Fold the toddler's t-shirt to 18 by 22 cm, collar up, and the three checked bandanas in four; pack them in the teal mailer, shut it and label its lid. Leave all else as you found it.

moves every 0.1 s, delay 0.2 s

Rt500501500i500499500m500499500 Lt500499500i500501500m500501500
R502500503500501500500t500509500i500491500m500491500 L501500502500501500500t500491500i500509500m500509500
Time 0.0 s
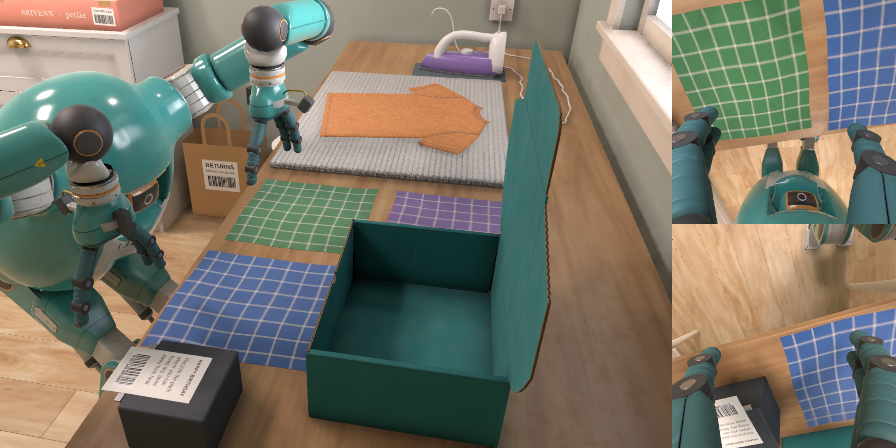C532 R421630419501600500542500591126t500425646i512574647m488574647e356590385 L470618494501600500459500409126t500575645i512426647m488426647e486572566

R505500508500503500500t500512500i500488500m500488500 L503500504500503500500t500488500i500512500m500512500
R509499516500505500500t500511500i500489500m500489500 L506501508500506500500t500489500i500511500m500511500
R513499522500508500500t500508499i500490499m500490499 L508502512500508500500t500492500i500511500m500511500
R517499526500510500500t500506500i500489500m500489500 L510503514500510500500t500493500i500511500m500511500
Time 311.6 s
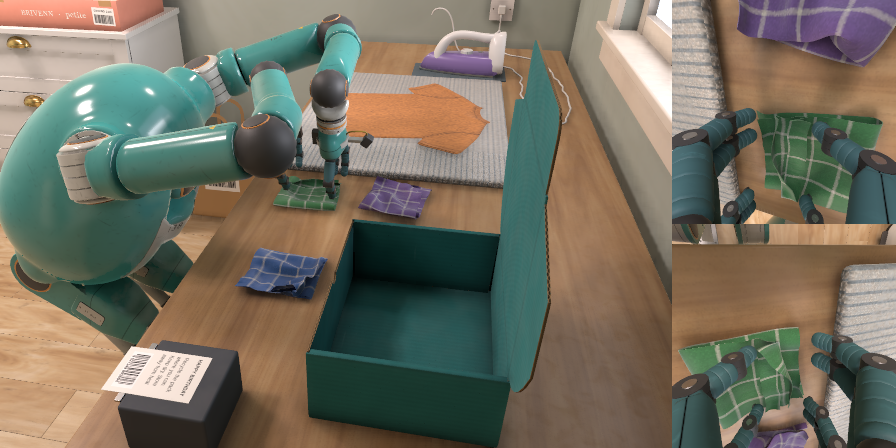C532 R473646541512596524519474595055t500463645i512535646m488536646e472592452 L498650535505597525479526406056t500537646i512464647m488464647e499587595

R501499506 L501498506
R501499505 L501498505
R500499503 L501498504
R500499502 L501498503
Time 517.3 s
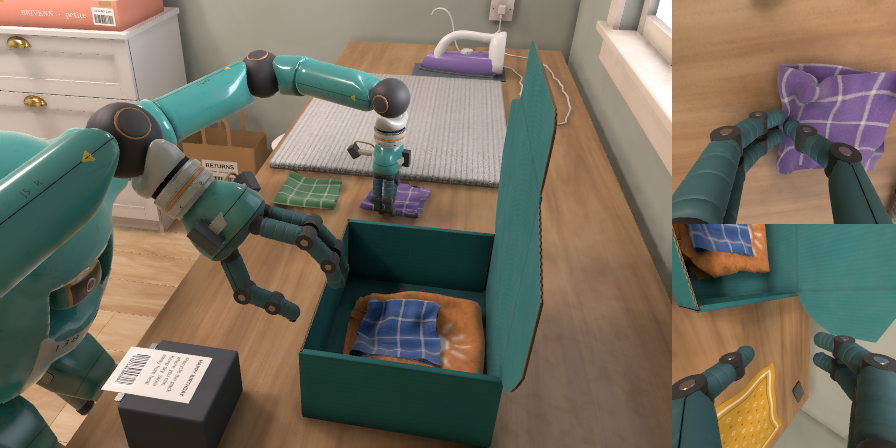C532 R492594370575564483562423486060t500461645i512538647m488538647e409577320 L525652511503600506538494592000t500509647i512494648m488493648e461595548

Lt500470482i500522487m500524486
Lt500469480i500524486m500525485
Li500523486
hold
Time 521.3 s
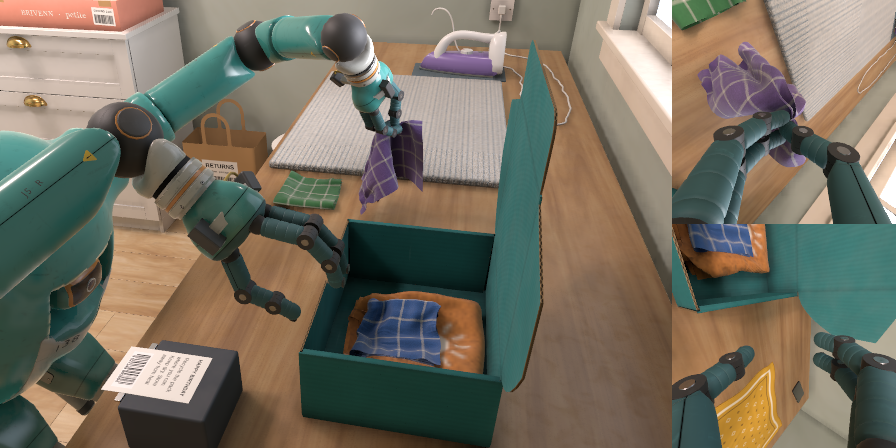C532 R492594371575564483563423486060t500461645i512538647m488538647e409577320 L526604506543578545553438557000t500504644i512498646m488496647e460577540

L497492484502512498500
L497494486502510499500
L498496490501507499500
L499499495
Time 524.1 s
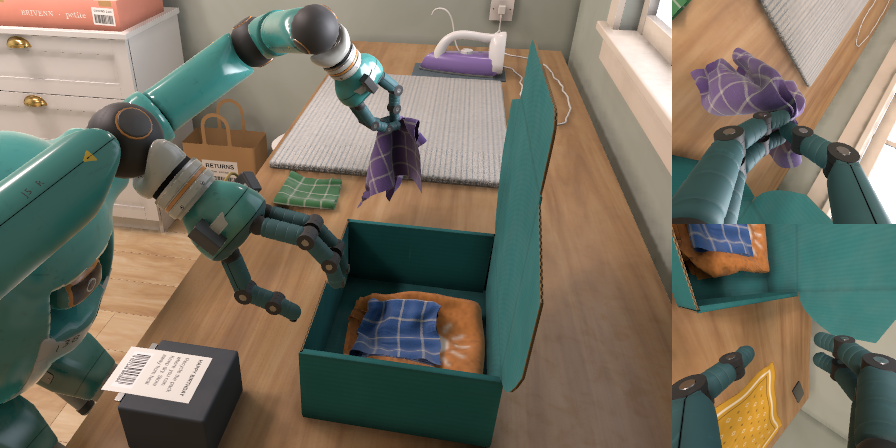C532 R492594371575564483563423486060t500461645i512538647m488538647e409577320 L524599497556574536563433540000t500504644i512498646m488496647e459576540

hold
hold
hold
hold
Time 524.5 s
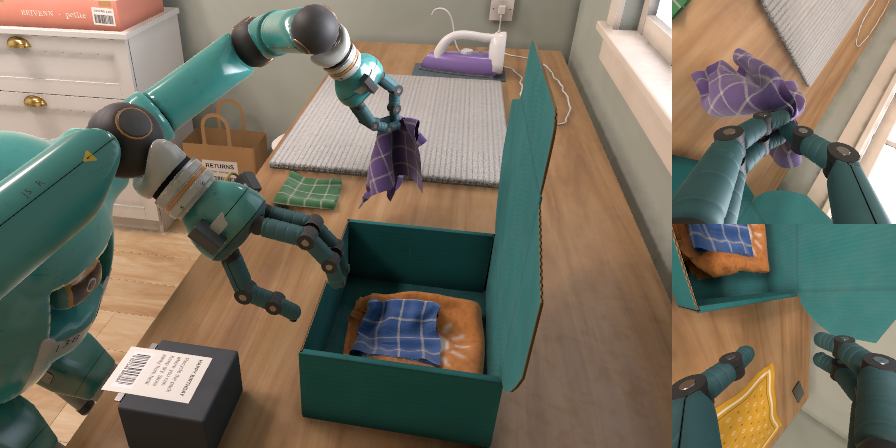C532 R492594371575564483563423486060t500461645i512538647m488538647e409577320 L524599497556574536563433540000t500504644i512498646m488496647e459576540

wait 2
B494500500
B481500500
B465500500
B453500500
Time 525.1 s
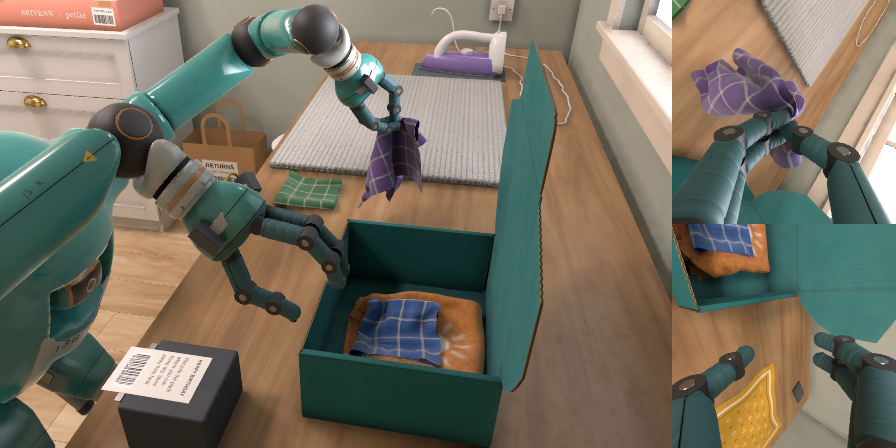C532 R491595371575564483563423486060t500461645i512538647m488538647e406577321 L523600497556575536563433540000t500504644i512498646m488496647e456576541

B448500500
B451500500
B462500500
B477500500
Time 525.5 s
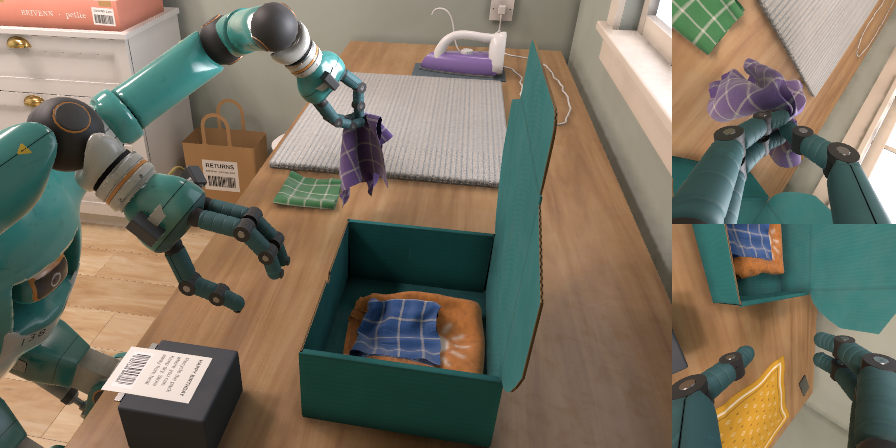C532 R470594376575564483562423487060t500461645i512538647m488538647e385577325 L502599502556574536563433540000t500504644i512498646m488496647e435576546

hold
hold
hold
hold
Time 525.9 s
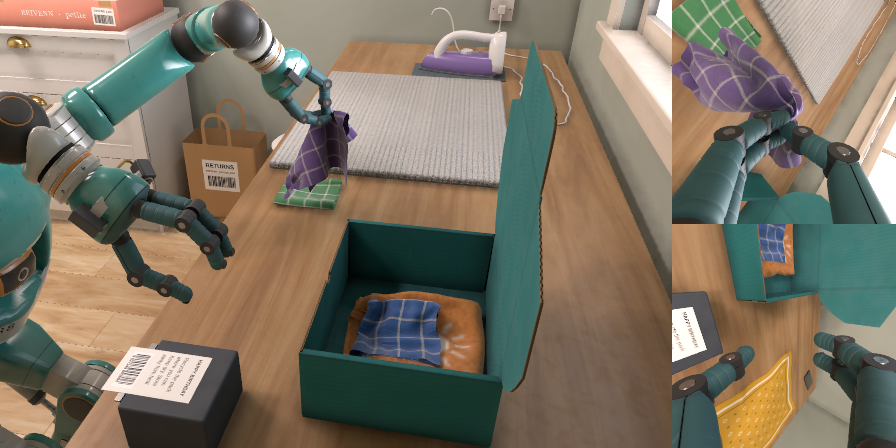C532 R462594378575564483562423487060t500461645i512538647m488538647e379577327 L494599503557574536563433540000t500504644i512498646m488496647e429576547

hold
hold
hold
hold
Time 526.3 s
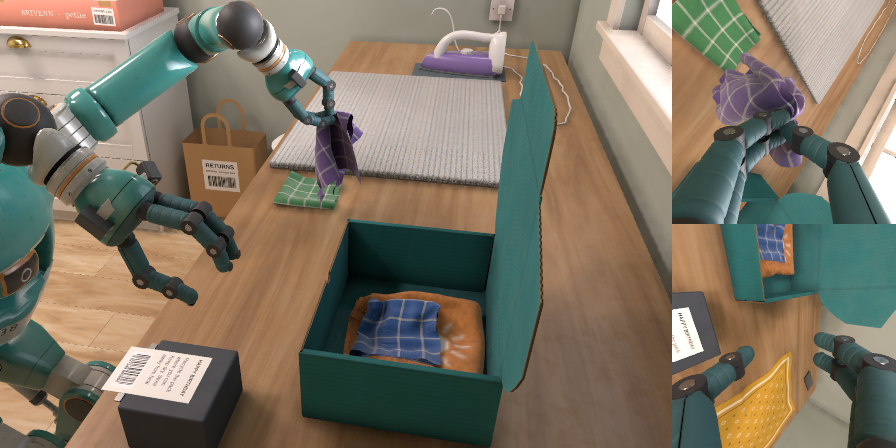C532 R463594377575564483562423486060t500461645i512538647m488538647e380577327 L495599503556574536563433540000t500504644i512498646m488496647e430576547

R499499502502500499500t500507500i500493500m500493500 L498497498500502500500
R498499505504499498500t500512500i500488500m500488500 L497495495500504500500
R497498507507499498500t500512500i500488500m500488500 L496492492500506500500
R497498510510499497500t500507499i500494499m500494499 L494489489500508500500
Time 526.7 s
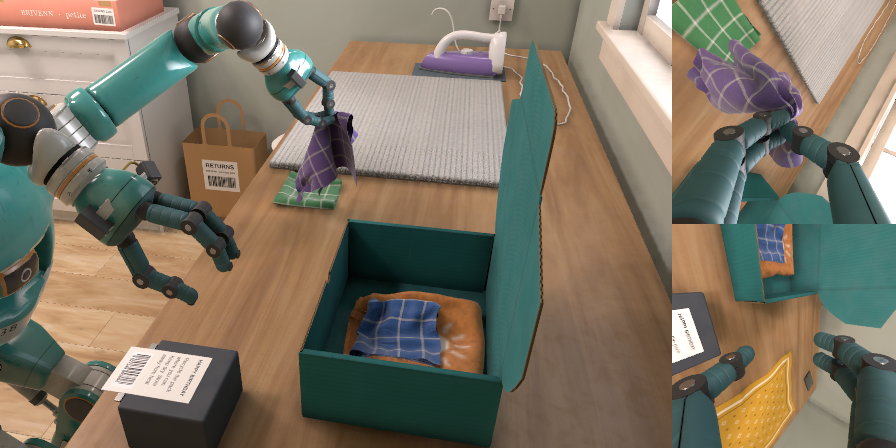C532 R463594378576564485562423485054t500464645i512535647m488535647e379578326 L494598503557574535563433539000t500504644i512498646m488496647e430576547

R496497511511499496500t500502500i500497500m500497500 L493487487500510500500
R495497512512498495500t500507499i500494499m500494499 L493487487500511500500
R496497513512498495500t500516495i500487497m500487497 L493487487500511500500
R496498513512498496500t500503500i500497500m500497500 L493487487500511500500m500525486
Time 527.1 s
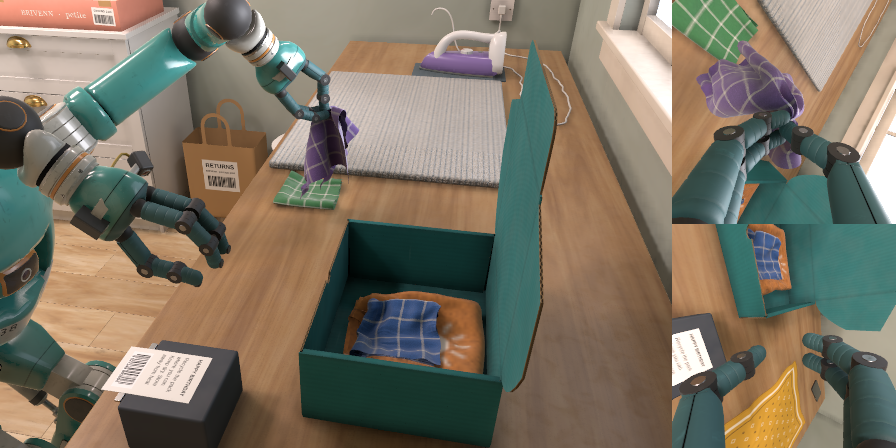C532 R461593383579561495558422475036t500473645i512526646m488526646e376579324 L492594498561574527568433531000t500504644i512498646m488496647e429574547

R496498514512498496500t500495502i500504501m500504501 L493487487500511500500
R496498514513498496500 L493487488500511500500
R497498514513498495500m500504501 L494488488500511500500
R497499514512499495500t500498500 L494488488500511500500
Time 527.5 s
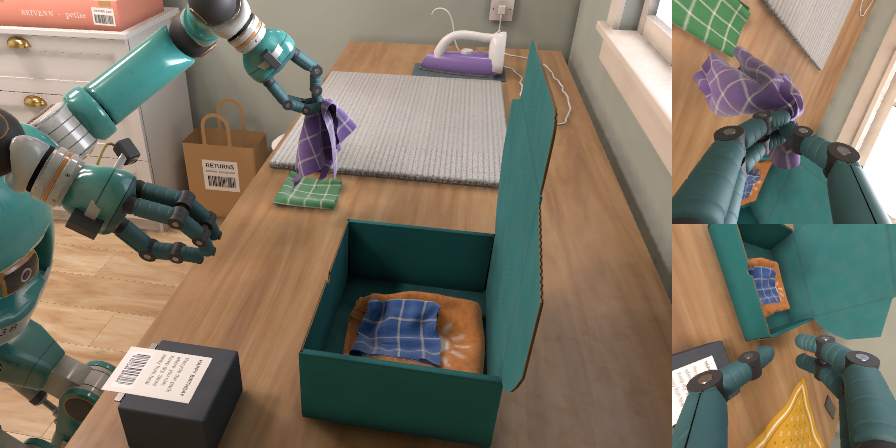C532 R460592389583555508554424463028t500477645i512522646m488522646e374581322 L489588492564575517572433519000t500504644i512498646m488496647e428573547

R497499514512499496500 L494489488500511500500
R497499514512498496500 L494489489500511500500
R497500513512498495500e494503497 L494490489500511500500
R497500514512498495500 L494490489500511500500
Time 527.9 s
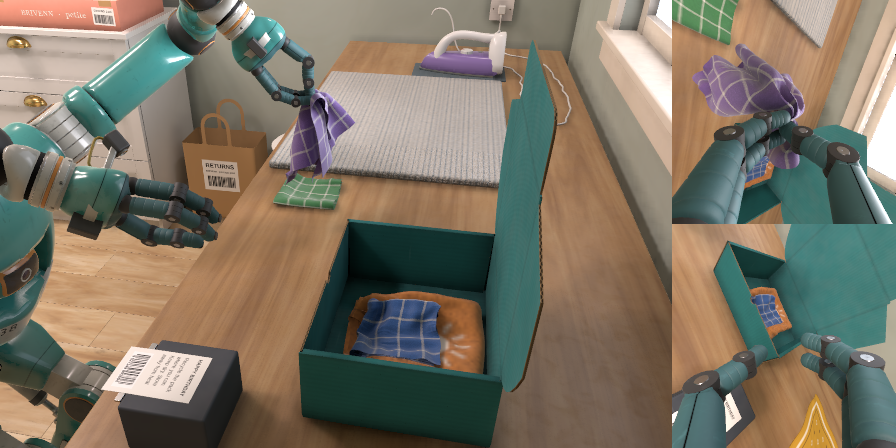C532 R458591395586547519550429450033t500474645i512525646m488525647e372584321 L486583486566574506574433507000t500504644i512498646m488496647e427572547

R498500515512497498500 L494490490500510499500e502502499
R499500514512496500500 L495490490500509499500
R498500514512496501500 L496491490500509500500
R498500514512496502500 L495491490500508500500
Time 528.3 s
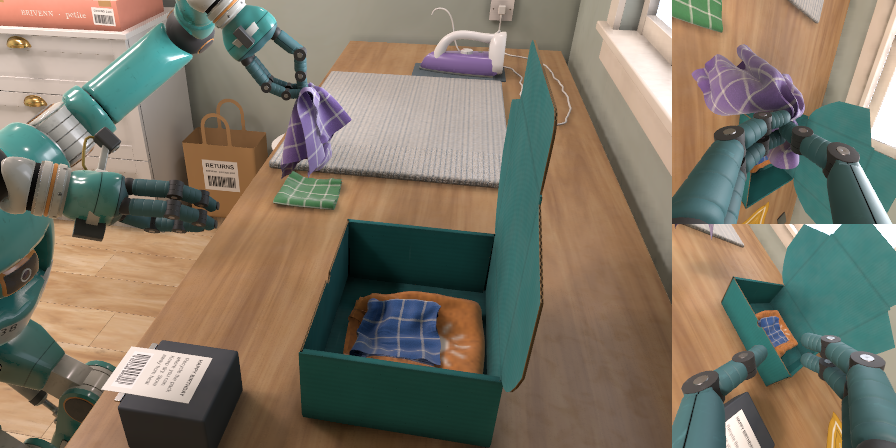C532 R457591402587538530548437440033t500474645i512525646m488525647e371585320 L484578481567574496574433496000t500504644i512498646m488496647e427572547

R499500515512495503500 L494491490500508499500
R499501515512495503500 L495491491499508499500
R499501515512495502500 L495492491499509500500
R499500516512495502500 L495492491500509500500
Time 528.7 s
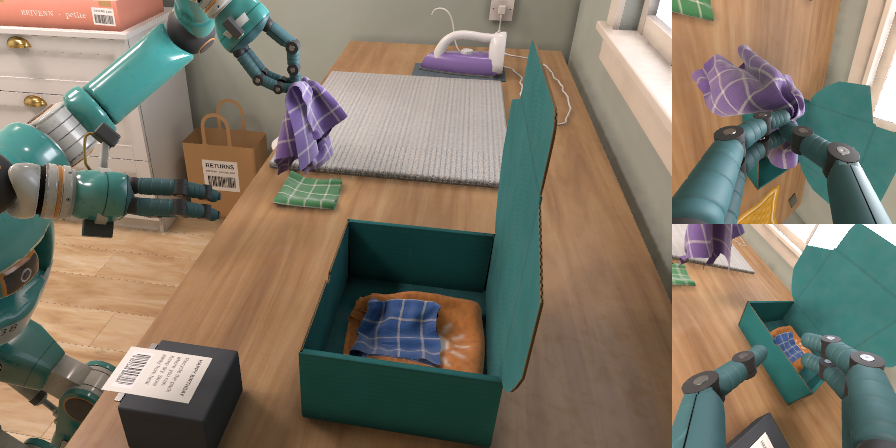C532 R457591408584534543555450433033t500474645i512525646m488525647e372587319 L481574477567574488572432487000t500504644i512498646m488496647e427571546

R499500516512495502500 L496492491500508499500
R499501516512496502500 L495492491500508499500
R499501515512496503500 L495492491500508499500e504501496
R500500515512495503500 L496492491500509499500e505503496
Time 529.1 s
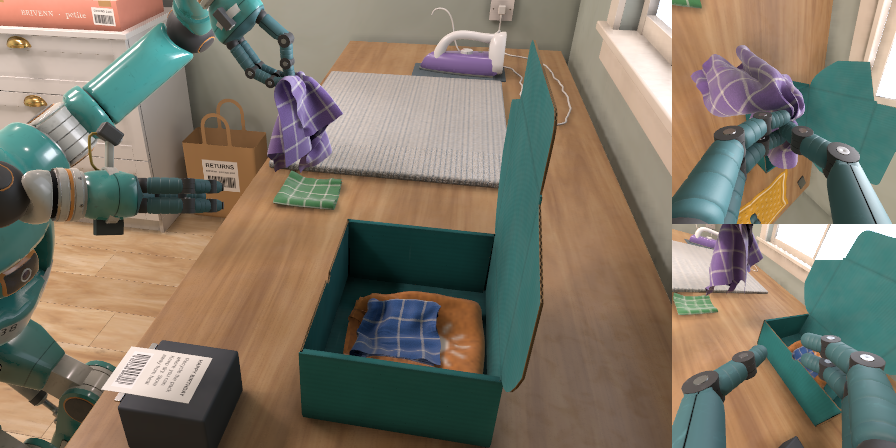C532 R456591416579528554561464429033t500474645i512525646m488525647e375590320 L479571473565573479570432478000t500504644i512498646m488496647e428570545

R500500516512495502500 L497494491500509500500
R500501517512495502500e509506503 L496494492499508500500
R500501516511495502500e510508503 L496493492499508499500
R500500516511495502500e513513504 L496493493500508499500
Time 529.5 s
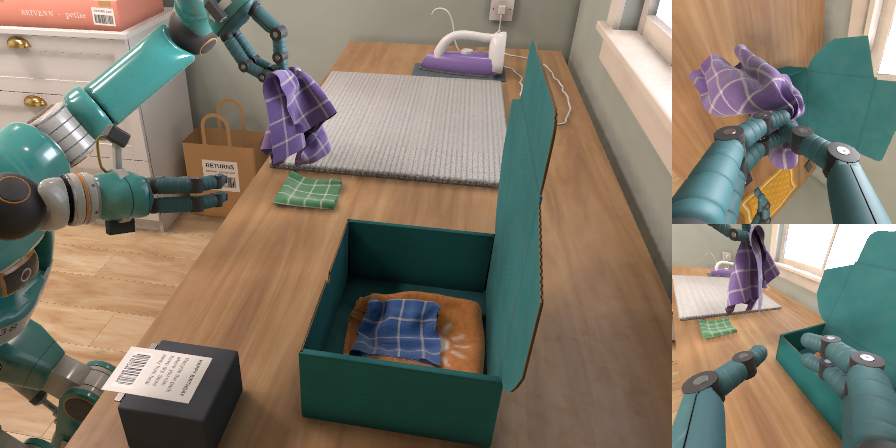C532 R456591423574520564567480428033t500474645i512525646m488525647e379593320 L478568468562573471566431469000t500504644i512498646m488496647e429571544

R501501515511496503500e514515504 L496494493500508500500
R501501514511496502500e513515504 L497496493500507500500
R500500511508497501500e511513504 L498496495500506499500
R500501507506498501500e507511503 L499498497500504500500
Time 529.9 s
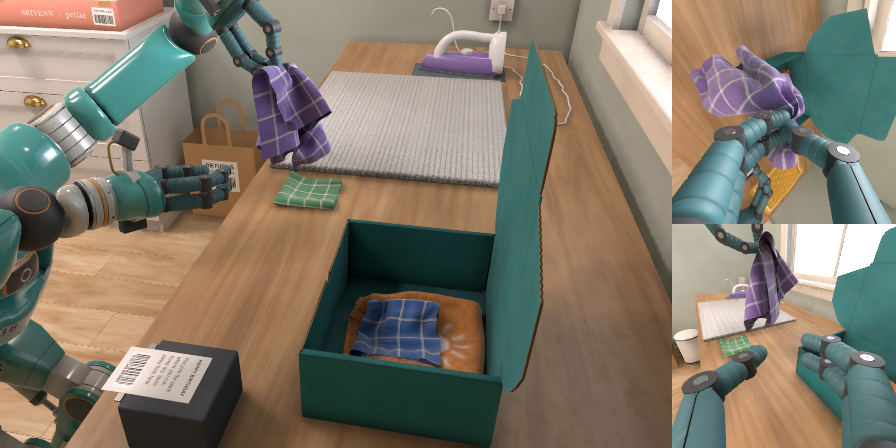C532 R456591430569512571572494431033t500474645i512525646m488525647e384598322 L476565465559572464562431462000t500504644i512498646m488496647e429571543

R500500504e505506503 L499499499500502500500
hold
hold
hold
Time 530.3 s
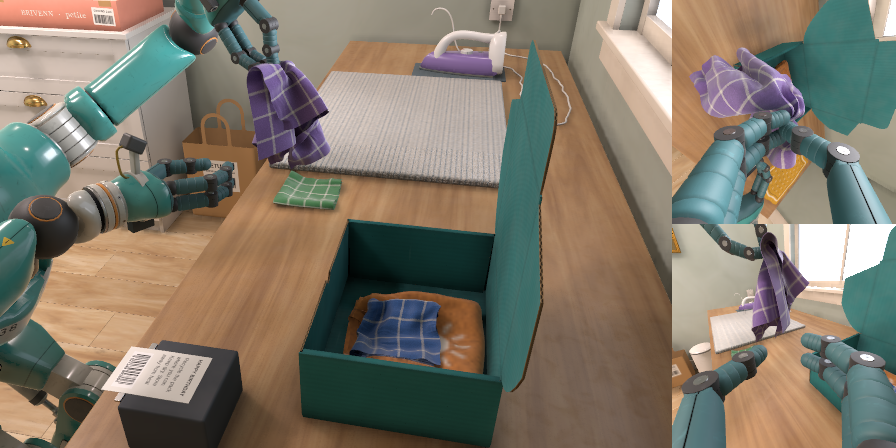C532 R456591433567507574574500433033t500474645i512525646m488525647e386601323 L475564464557572461559431459000t500504644i512498646m488496647e429571543

hold
hold
hold
hold
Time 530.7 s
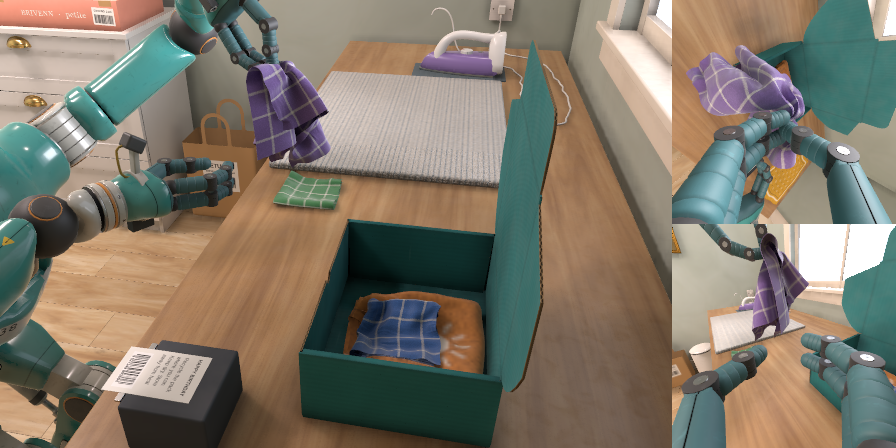C532 R456591433567507574574500433033t500474645i512525646m488525647e386601323 L475564464557572461559431459000t500504644i512498646m488496647e429571543

hold
hold
hold
hold
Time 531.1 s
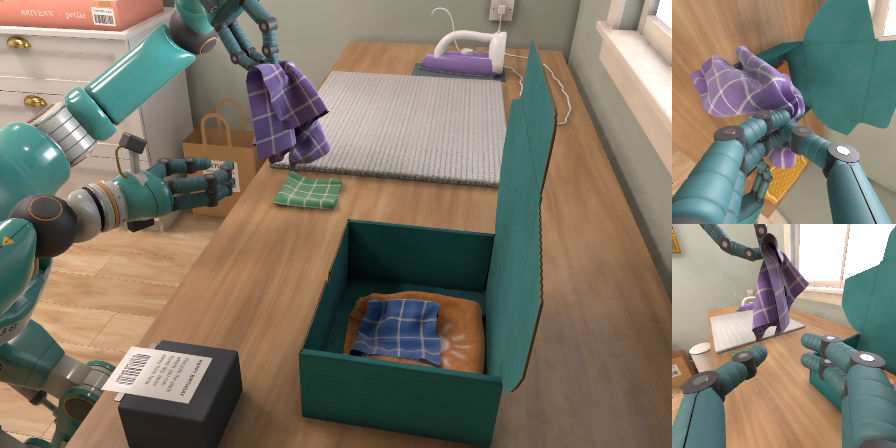C532 R456591433567507574574500433033t500474645i512525646m488525647e386601323 L475564464557572461559431459000t500504644i512498646m488496647e429571543

hold
hold
hold
hold
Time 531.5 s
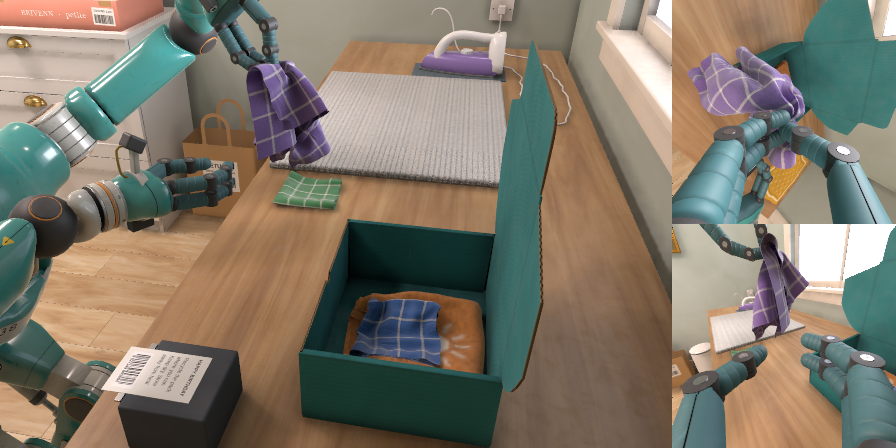C532 R456591433567507574574500433033t500474645i512525646m488525647e386601323 L475564464557572461559431459000t500504644i512498646m488496647e429571543

hold
hold
hold
hold
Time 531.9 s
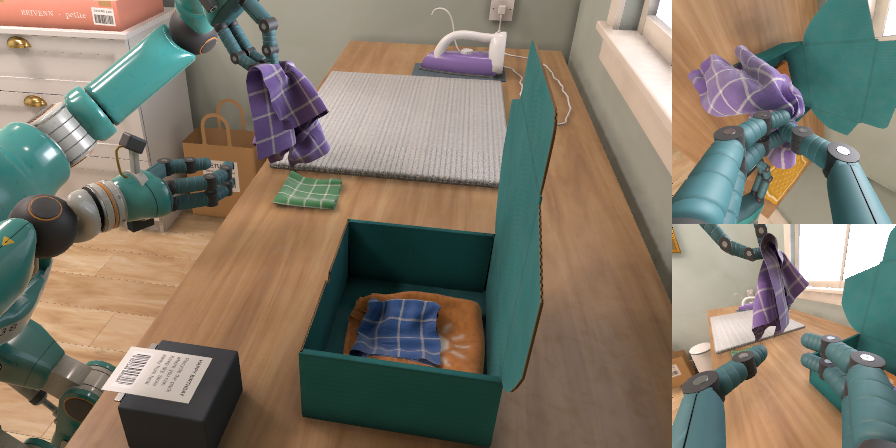C532 R456591433567507574574500433033t500474645i512525646m488525647e386601323 L475564464557572461559431459000t500504644i512498646m488496647e429571543

hold
R502500504500501500500
R504499508500503500500
R507498513500505500500
R509497517500507499500
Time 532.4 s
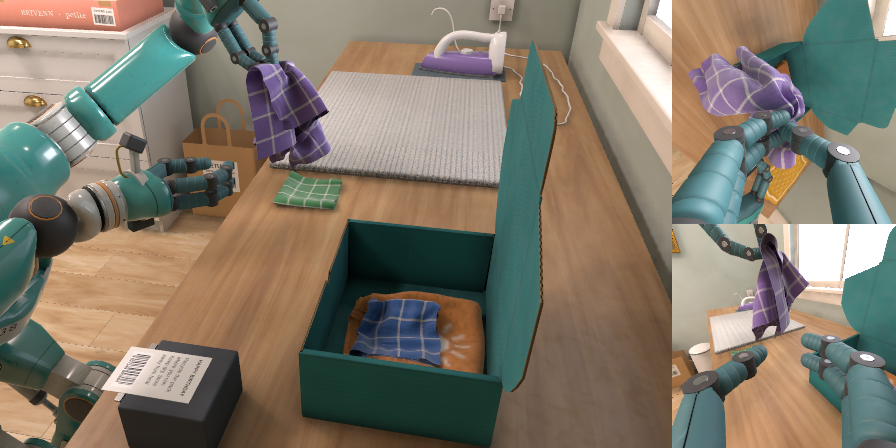C532 R457591434568507573573500432033t500474645i512525646m488525647e389602324 L475564464557572461559431459000t500504644i512498646m488496647e429571543

R512497519501508499500e533519525
R513497518501508499500e533522529
R515499517501507500500e529521528
R515499517501505500500e525519528
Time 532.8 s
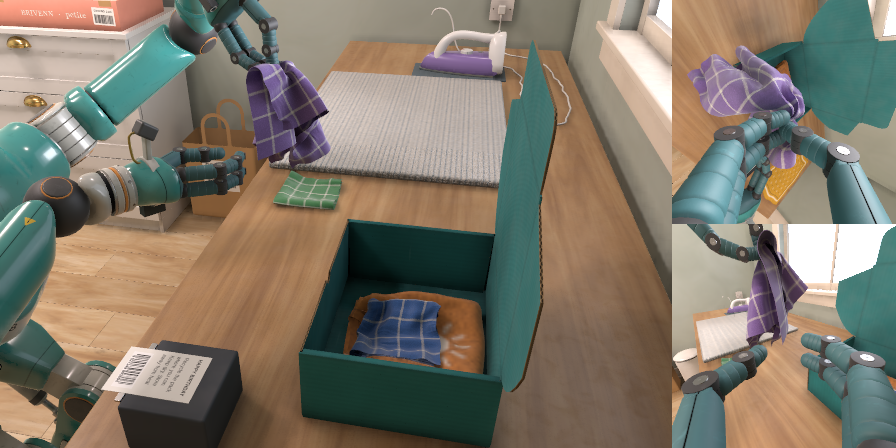C532 R461590441575506566566500425034t500474645i512525646m488525647e402609334 L475564464557572461559431459000t500504644i512498646m488496647e429571543

R516501515e519518524
R516501512
R513501508
R508501506
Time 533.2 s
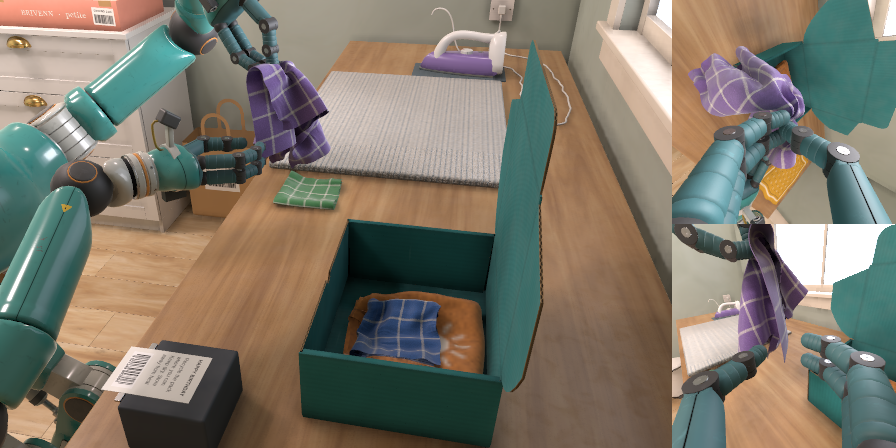C532 R468590448579506561561500421034t500474645i512525646m488525647e410616344 L475564464557572461559431459000t500504644i512498646m488496647e429571543

R504501503
hold
hold
R500500500t500504500i500496500m500496500
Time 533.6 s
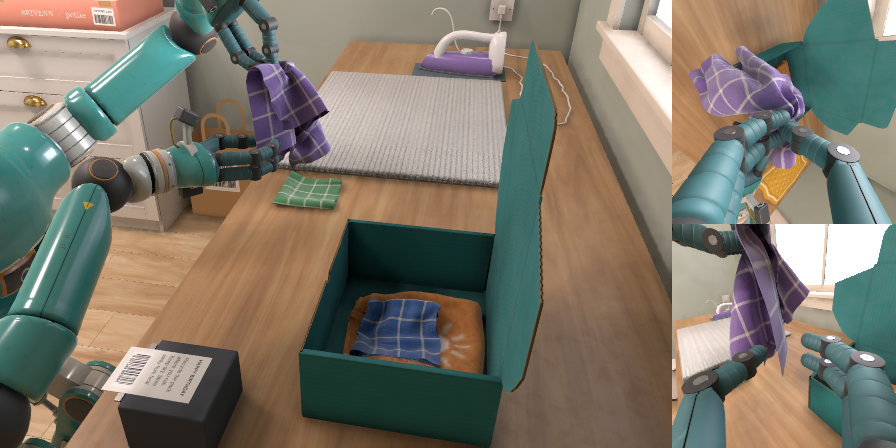C532 R471590450579505561561500421034t500474645i512525646m488525647e412616346 L475564464557572461559431459000t500504644i512498646m488496647e429571543

Rt500505500i500495500m500495500
Rt500505500m500495500
Rt500505500i500495500m500495500
Rt500505500i500495500m500495500
Rt500505500i500495500m500495500
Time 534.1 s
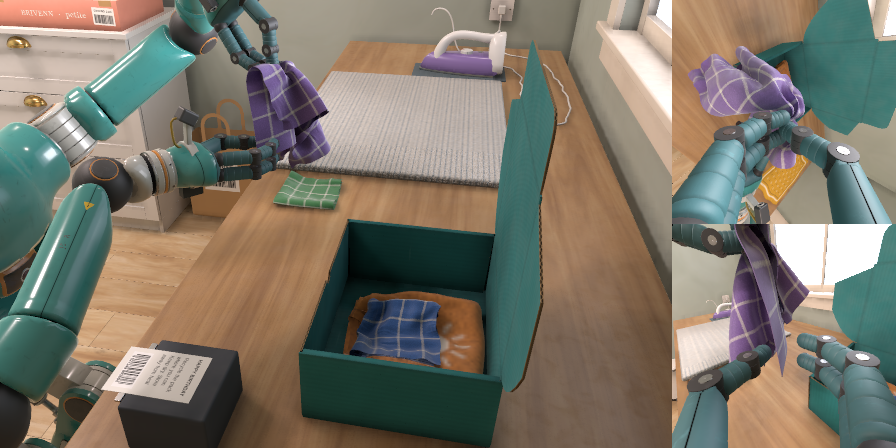C532 R471590450579506561561500421023t500480645i512520646m488520647e412616346 L475564464557572461559431459000t500504644i512498646m488496647e429571543

Rt500505500i500495500m500495500
Rt500505500i500495500m500495500
Rt500505500i500495500m500495500
Rt500505500i500495500m500495500
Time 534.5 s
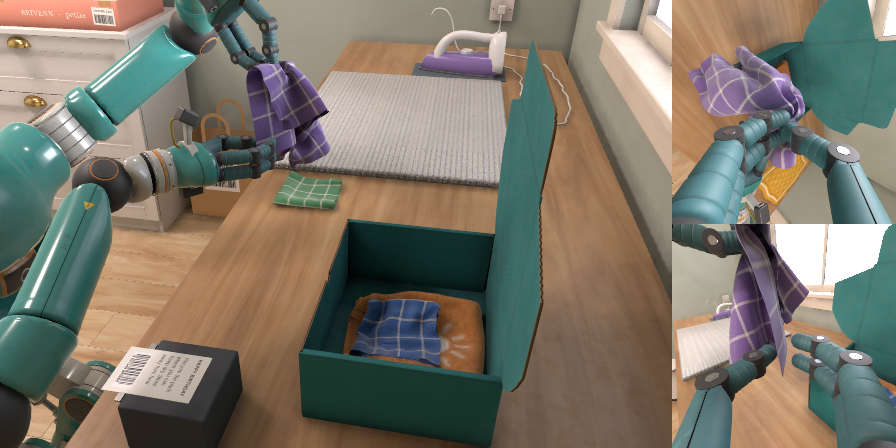C532 R471590450579505561561500421011t500486645i512514647m488514647e412616346 L475564464557572461559431459000t500504644i512498646m488496647e429571543

Rt500505500i500495500m500494500
Rt500505500i500495500m500494500
Rt500504500i500495500m500495500
Rt500505500i500495500m500494500
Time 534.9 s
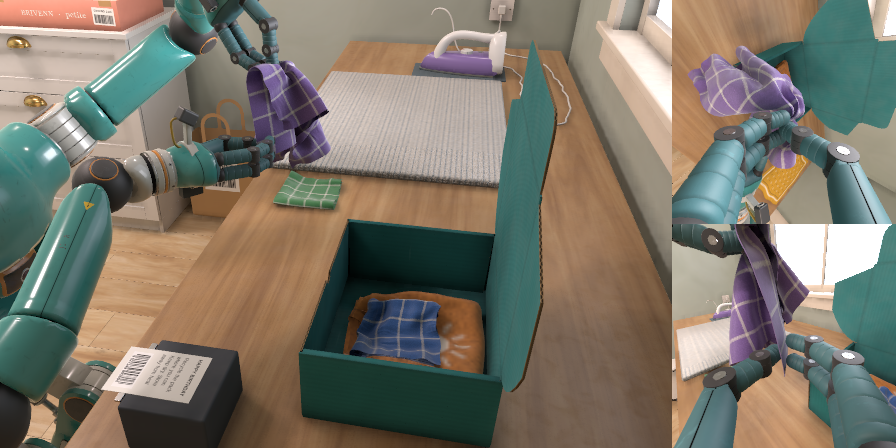C532 R471590450579505561561500421000t500492645i512509647m488508647e412616346 L475564464557572461559431459000t500504644i512498646m488496647e429571543

Rt500505500i500494500m500494500
Rt500506499i500493499m500494499
Rt500508496i500493497m500492496
Rt500520489i500483492m500482491
Rt500530481i500475486m500475486
Rt500533478i500473484m500473484
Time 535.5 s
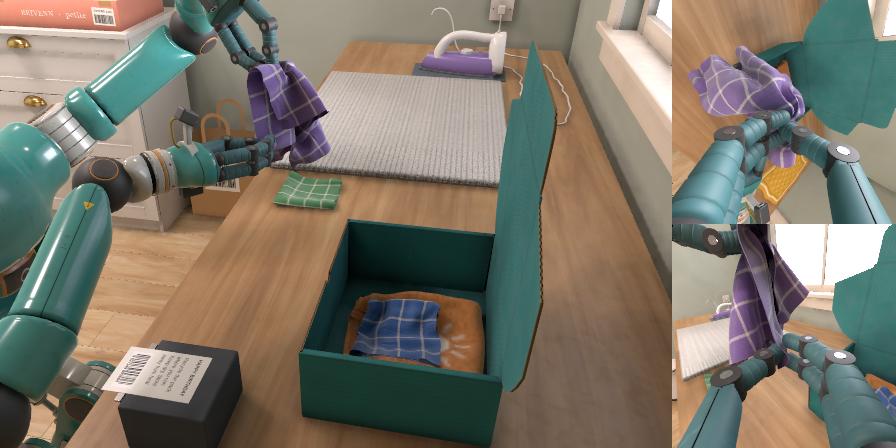C532 R471590450579505561561500421000t500493647i512506648m488504648e412616346 L475564464557572461559431459000t500504644i512498646m488496647e429571543

Rm500476485
hold
hold
hold
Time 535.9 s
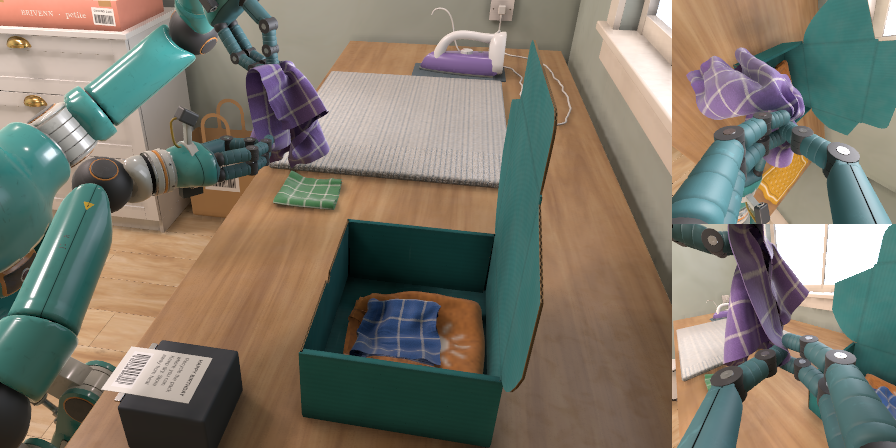C532 R471590450579506561561500421000t500495646i512506648m488500646e412616346 L475564464557572461559431459000t500504644i512498646m488496647e429571543

hold
hold
R500499499497501500500
R499497497494501500500
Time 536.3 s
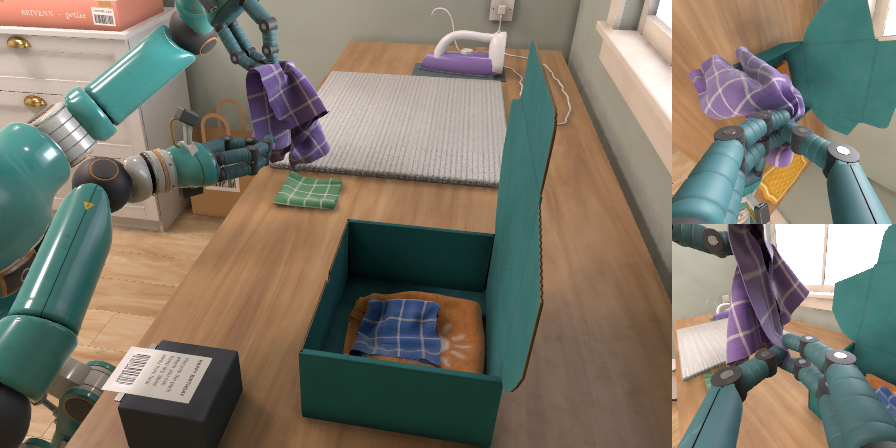C532 R471590450579506561561500421000t500495646i512506648m488500646e412616346 L475564464557572461559431459000t500504644i512498646m488496647e429571543

R498493496491501500500
R497492494488501501500
R497491494485501501500
R497490494484501501500
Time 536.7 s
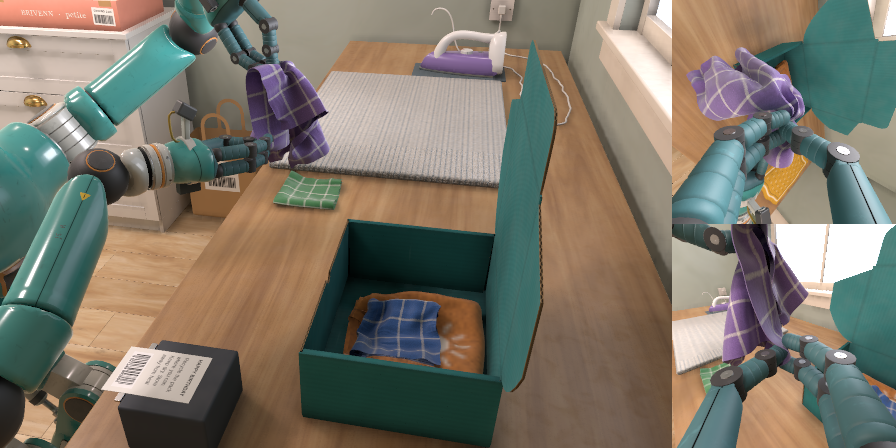C532 R471588448580512559560492421000t500495646i512506648m488500646e411608345 L475564464557572461559431459000t500504644i512498646m488496647e429571543

R497489494484501501500
R497490494484502502500e494466503
R497489494484502502500e495468505
R497489494484501501500
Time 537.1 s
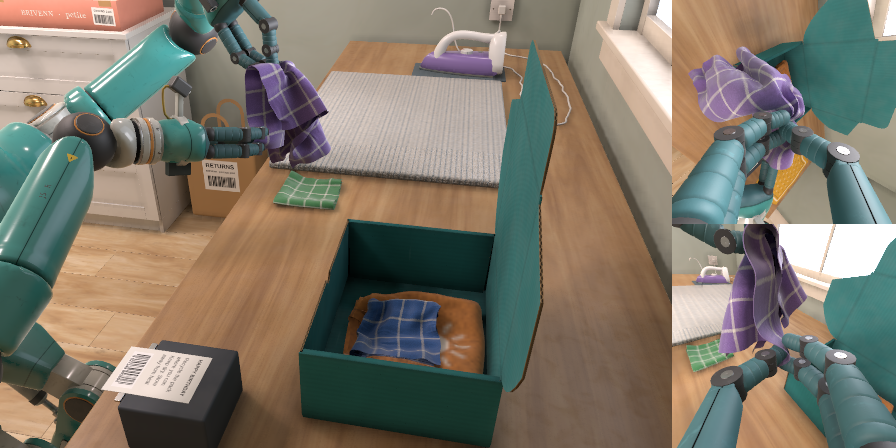C532 R470584446580526553559475423000t500495646i512506648m488499646e409594346 L475564464557572461559431459000t500504644i512498646m488496647e429571543

R497489494484500501500
R498490494484499502500
R498489495485497502500
R498489495486494502500
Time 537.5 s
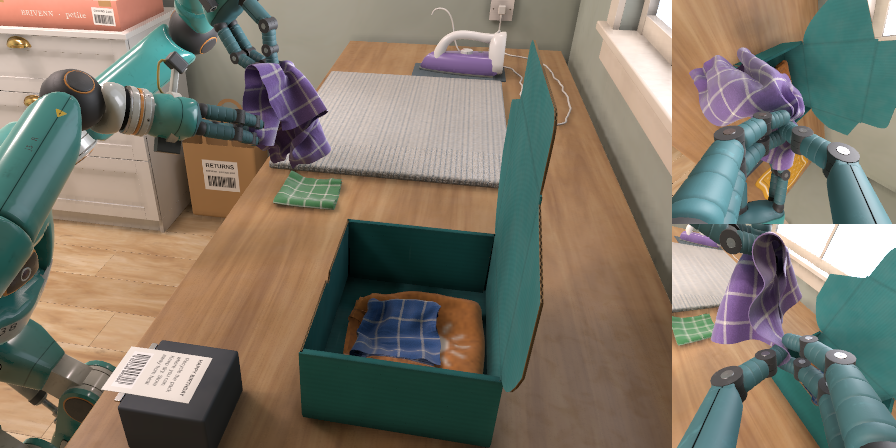C532 R468580443580540544559458431000t500495646i512506648m488499646e407584349 L475564464557572461559431459000t500504644i512498646m488496647e429571543

R498488494486493503500
R499488494486493503500
R499489495486493502500
R499489495485493502500
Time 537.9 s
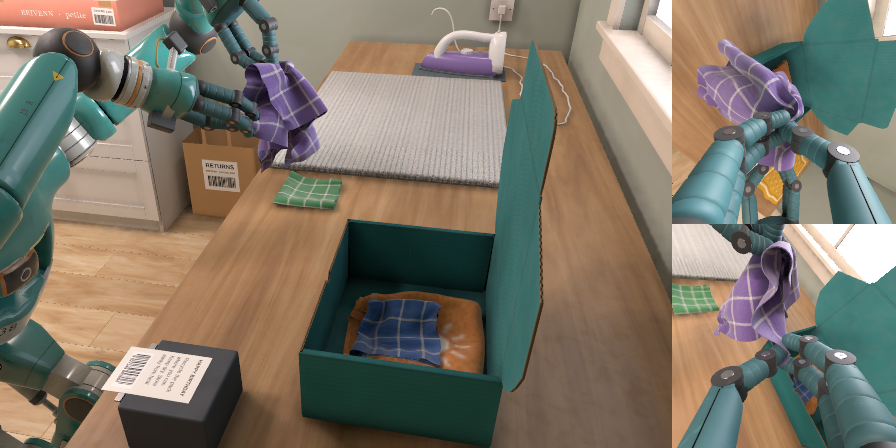C532 R467575440575552541566448446000t500495646i512506648m488499646e406577351 L475564464557572461559431459000t500504644i512498646m488496647e429571543

R499488495485494503500
R499488496486494503500
R499489496487493502500
R499491496488494502500
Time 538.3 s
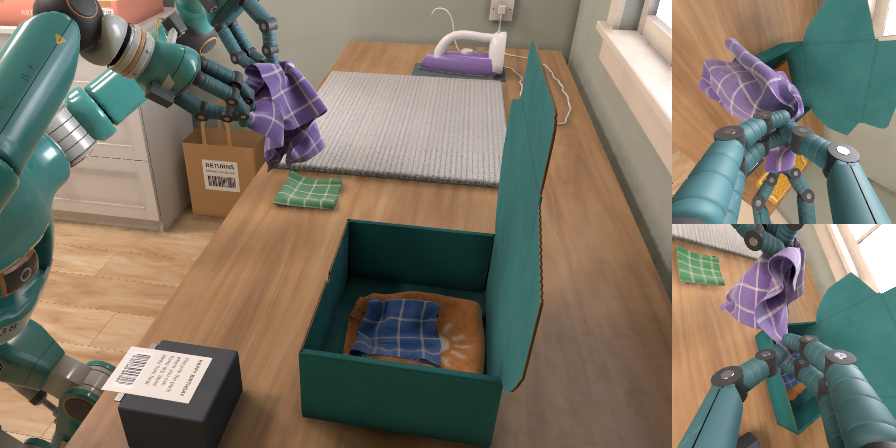C532 R466570438569564535573441465000t500496646i512506648m488499646e406571356 L475564464557572461559431459000t500504644i512498646m488496647e429571543

R499492497490496502500e497489510
R499494498493497501500i500473484e497491507
Re498495503
hold
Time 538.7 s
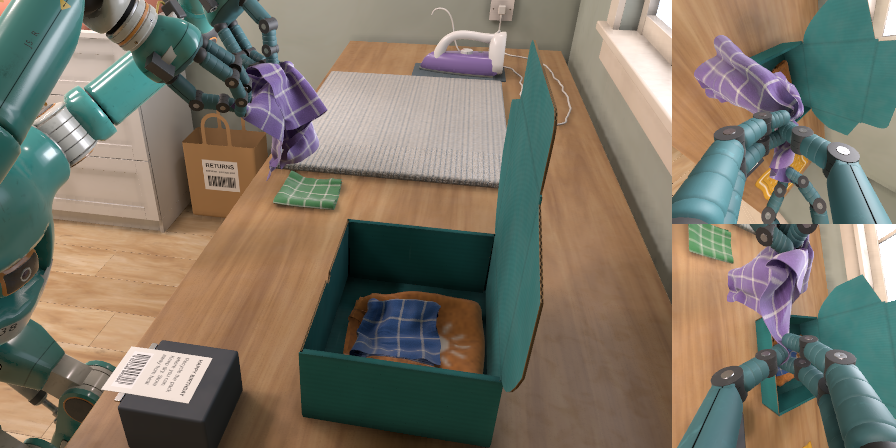C532 R465567436564571530577439482000t500496646i512506648m488499646e405567361 L475564464557572461560431459000t500504644i512498646m488496647e429571543

hold
hold
hold
hold
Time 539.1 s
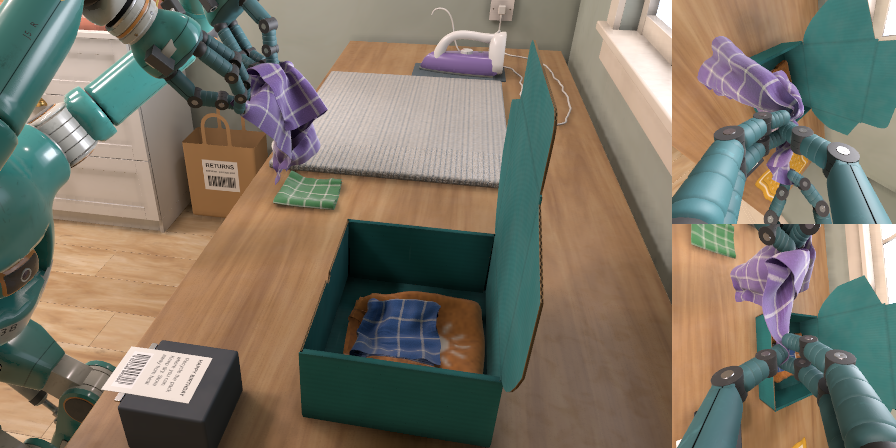C532 R465566436564571529577438483000t500496646i512506648m488499646e405567361 L475564464557572461559431459000t500504644i512498646m488496647e429571543

hold
hold
hold
hold
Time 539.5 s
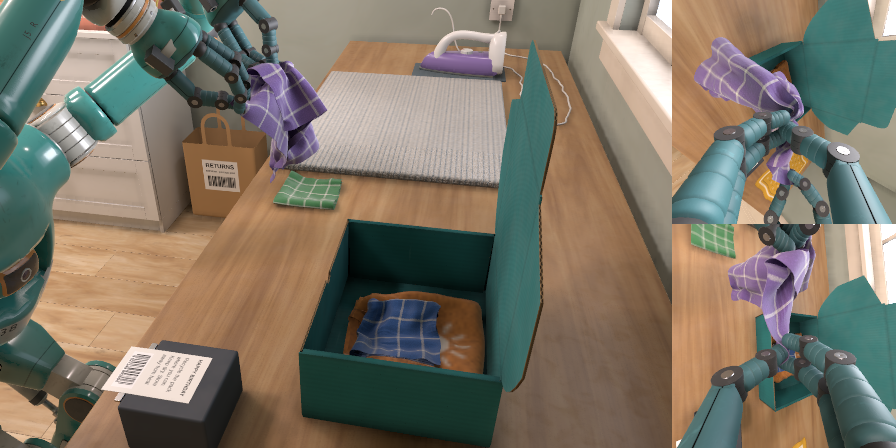C532 R465566436564571529577438483000t500496646i512506648m488499646e405567361 L475564464557572461559431459000t500504644i512498646m488496647e429571543

hold
hold
hold
hold
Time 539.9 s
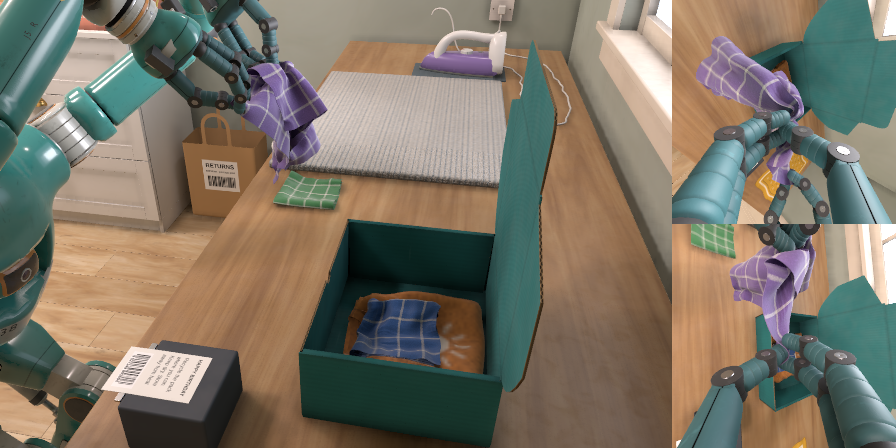C532 R465566436564571529577438483000t500496646i512506648m488499646e405567361 L475564464557572461559431459000t500504644i512498646m488496647e429571543

hold
hold
hold
hold
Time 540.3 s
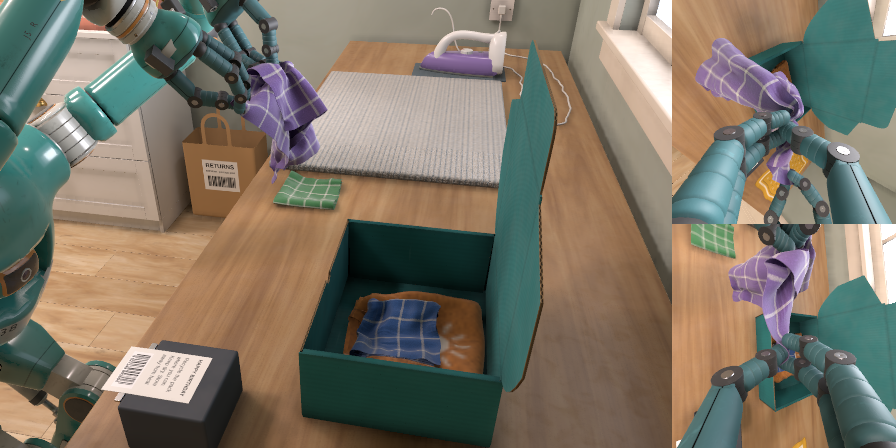C532 R465566436564571529577438483000t500496646i512506648m488499646e405567361 L475564464557572461559431459000t500504644i512498646m488496647e429571543

hold
hold
hold
hold
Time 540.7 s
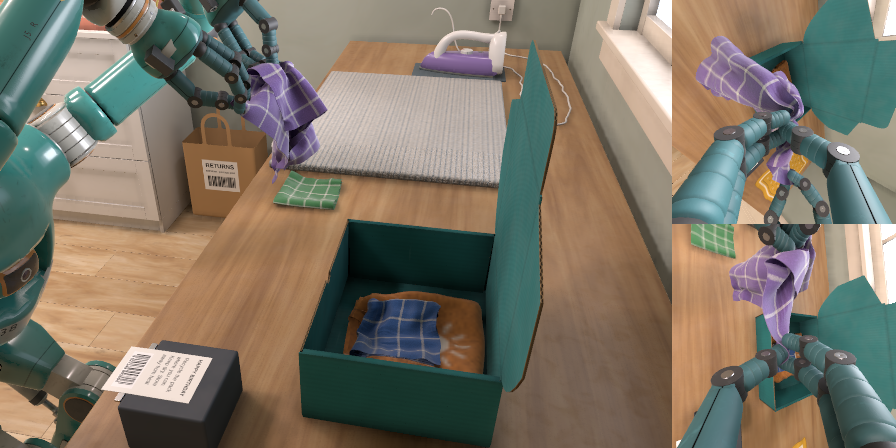C532 R465566436564571529577438483000t500496646i512506648m488499646e405567361 L475564464557572461559431459000t500504644i512498646m488496647e429571543

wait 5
L500500499t500474483
L500501498t500483489i500513492m500516491
L500502497t500503498i500494498m500497497
L499502497t500520502i500480501m500482500
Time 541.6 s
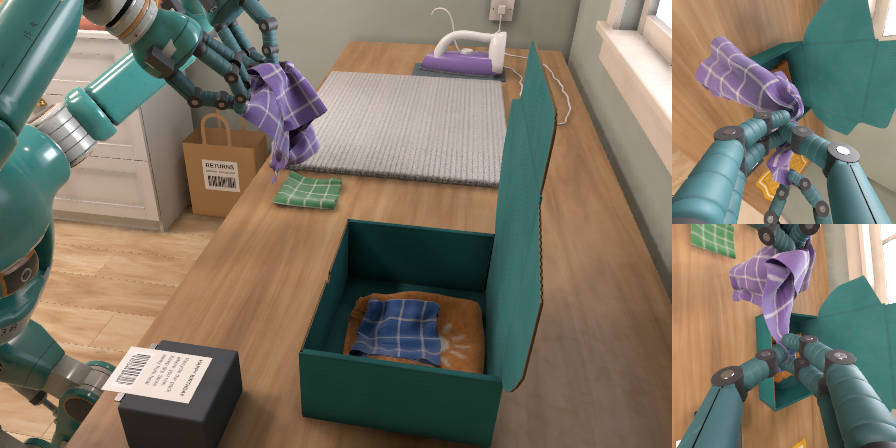C532 R465566436564571529577438483000t500496646i512506648m488499646e405567361 L475564464557572461559431459000t500504644i512498646m488496647e430571543

L499502498t500523502i500477501m500479500
L499501498t500521502i500481501m500481501
L500501498t500509500i500491500m500491500
L500501498t500502500i500497500m500497500
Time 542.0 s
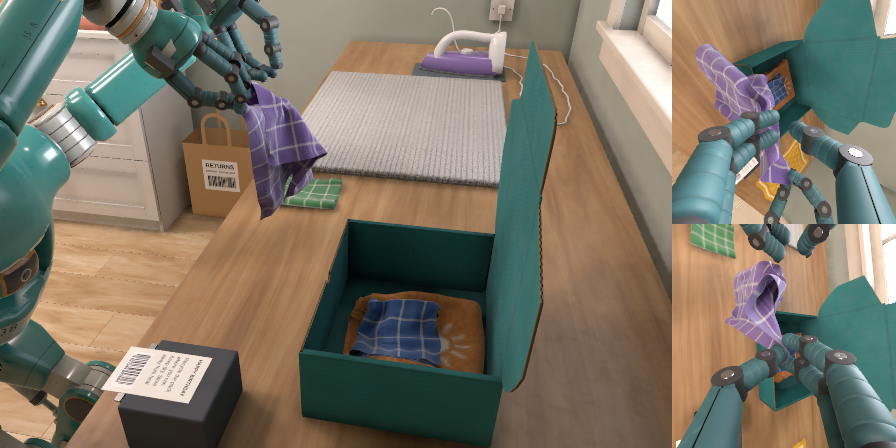C532 R465566436564571529577438483000t500496646i512506648m488499646e405567361 L475565463557572461559431459025t500522645i512480646m488480646e430571542

L500501499
Li500501500m500501500
hold
hold
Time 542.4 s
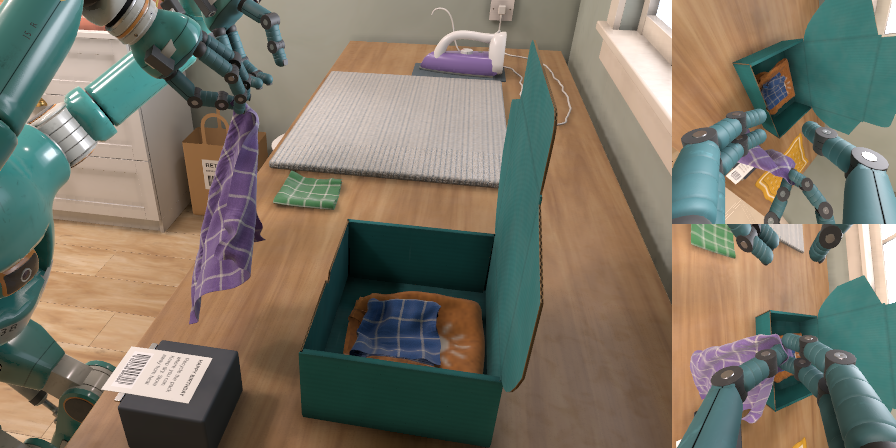C532 R465566436564571529577438483000t500496646i512506648m488499646e405567361 L475566462557572461559431459035t500527645i512474646m488474646e430571542

R500499500 L499500505
R501498500 L499500510
R500497501 L499500516
R500496500 L499500520
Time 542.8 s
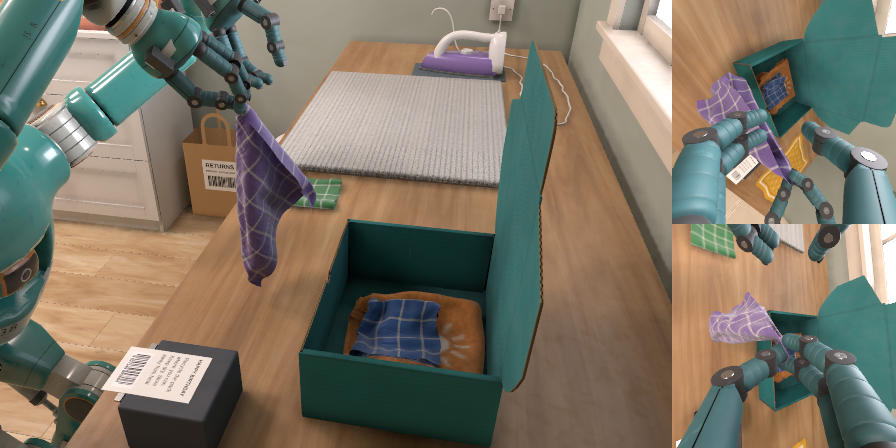C532 R466566436564571529577438483000t500496646i512506648m488499646e405567361 L475566463557572461559431459034t500527645i512475646m488475646e429571544

R500496500 L498500522
R500497500 L499500521499500501500
R500497500 L499503519496500502500
R500497500 L500506518494500504500
